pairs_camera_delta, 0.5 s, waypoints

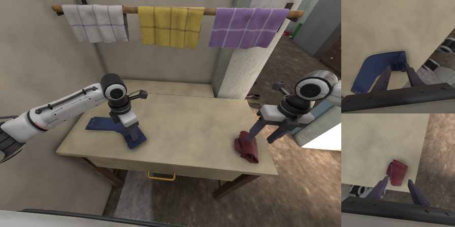R 356 101 512, -1 66 75, 99 8 -6, 71. L -174 86 573, -3 63 77, 62 62 -48, 51. Base. Head 6 49. Camera 1339, 0 -66 -75

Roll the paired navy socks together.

R: position x=+0 y=+0 z=+0 | L: position x=+14 y=+12 z=-11 rotation rx=+5.5 ry=-3.0 rz=+3.0 | base forward=+0 left=+0 turn_left=+0.0
